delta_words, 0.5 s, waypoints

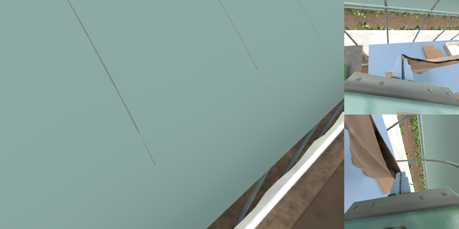R 172 535 1227, 49 64 -59, 38 -77 -52, 2. L 441 530 1443, 26 63 -73, -94 0 -33, 3. Base. Camera 1065, 1 66 75, 100 -2 0

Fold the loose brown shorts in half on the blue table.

R right 0 tipaway 0 close 2 L right 0 close 3 B500500500
